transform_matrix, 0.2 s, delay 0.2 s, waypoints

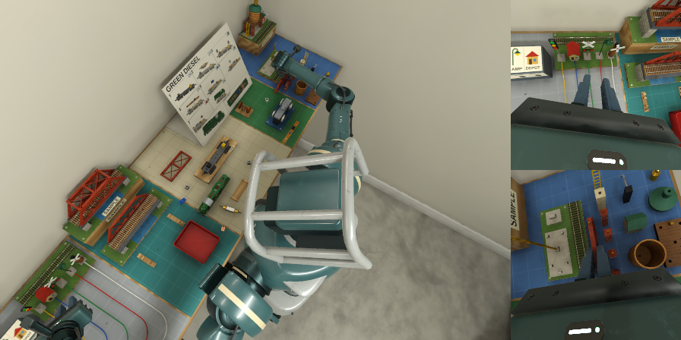R 490 -690 70, 11 -60 -79, -99 -16 -1, 6. L 390 509 150, 64 -9 -76, -14 -99 0, 21. Base. Camera 71 231 1057, 19 -39 -90, -77 -63 11
right matrix: 0.125 -0.987 0.106 0.490 -0.783 -0.163 -0.600 -0.690 0.609 -0.008 -0.793 0.070; gripper: 0.006
left matrix: 0.757 -0.142 0.638 0.390 -0.107 -0.990 -0.093 0.509 0.645 0.003 -0.764 0.150; gripper: 0.021
base: 0.000 0.000 0.000

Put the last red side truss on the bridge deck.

right matrix: 0.124 -0.988 0.093 0.490 -0.784 -0.155 -0.601 -0.690 0.608 0.002 -0.794 0.092; gripper: 0.000
left matrix: 0.756 -0.145 0.638 0.390 -0.109 -0.989 -0.095 0.509 0.645 0.002 -0.764 0.150
